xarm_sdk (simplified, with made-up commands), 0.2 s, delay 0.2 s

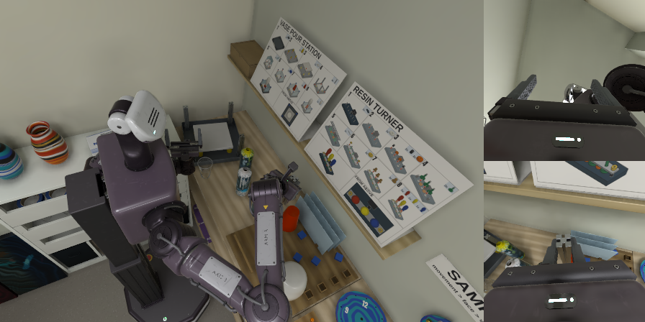R 537 -143 375, 77 27 -57, 33 -94 1, 24. L 231 184 428, 0 0 100, -95 32 0, 110. Base. Camera 54 -534 1174, 34 53 -78, 90 -43 9
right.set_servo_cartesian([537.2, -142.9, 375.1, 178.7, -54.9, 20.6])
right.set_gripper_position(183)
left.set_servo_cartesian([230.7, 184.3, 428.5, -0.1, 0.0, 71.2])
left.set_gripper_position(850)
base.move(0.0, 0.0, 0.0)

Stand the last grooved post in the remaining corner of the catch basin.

right.set_servo_cartesian([535.2, -104.6, 390.3, 179.7, -54.5, 23.3])
right.set_gripper_position(0)
left.set_servo_cartesian([230.3, 184.9, 428.4, -0.2, -0.1, 71.2])
